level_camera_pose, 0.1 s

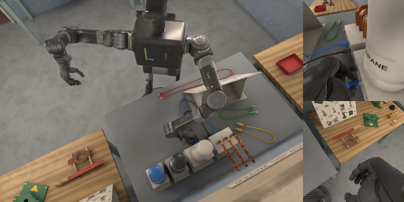R -456 886 550, 45 88 14, -52 39 -76, 28, tips 15 25 124, 21 69 125, 4 68 125, -12 69 122, -28 71 110. L 179 1200 245, 21 87 -44, -86 -5 -51, 0, tips 7 -42 121, 15 -65 127, 7 -45 62, -10 -44 56, -22 -42 50. Base. Camera 2089, -6 91 41, 100 6 0
R386722388545588514448539424028t500500500i500500500m500500500r500500500l500500500 L545800311521587456414495449000t500500500i500500500m500500500r500500500l500500500 B500500500

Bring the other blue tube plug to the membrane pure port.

R386722387545588514448539424028 L546800312521587455414495450000t513468482i511549471m500500499l501500500
